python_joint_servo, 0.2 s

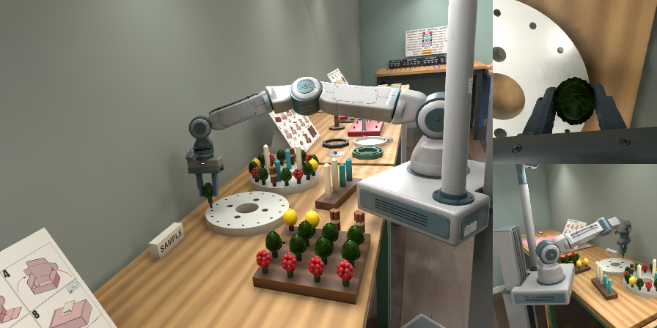R joints -30 75 51 43 -46 75 -71, 537 525 98, -6 7 -100, 73 69 0, 39. Torso joints 612. Base. Camera -548 968 559, 83 -46 -31, -52 -85 -12
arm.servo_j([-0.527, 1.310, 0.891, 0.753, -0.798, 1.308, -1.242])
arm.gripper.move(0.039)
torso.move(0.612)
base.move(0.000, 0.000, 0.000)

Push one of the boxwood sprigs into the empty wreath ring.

arm.servo_j([-0.528, 1.337, 0.879, 0.761, -0.804, 1.274, -1.240])
arm.gripper.move(0.001)
